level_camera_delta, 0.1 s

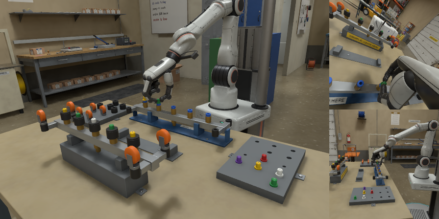R -44 302 944, -5 100 -3, -91 -6 -42, 2, tips 24 49 154, 26 81 156, 9 64 90, -14 61 80, -31 59 72. Base. Camera 402, -2 33 94, 100 5 0

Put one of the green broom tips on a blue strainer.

R500501500500500500505t500496501i499504500m500499501r500500501l501500501 B500500500
